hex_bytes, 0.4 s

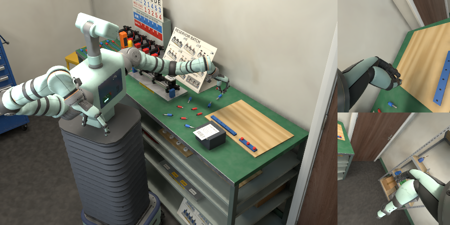R -285 779 955, 0 100 0, 88 0 -47, 81, tips 13 -10 103, 18 89 104, 3 90 105. L 247 1111 1643, 1 100 2, -99 2 -15, 3, tips 13 -31 104, 20 -46 106, 5 -46 105. Base. Camera 1284, -3 60 80, 100 4 0

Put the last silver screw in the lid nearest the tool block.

8057FE7FF8008008000008008008008008008008008008003798F36E57F97DB724FC6800800800800800800800800800800800800
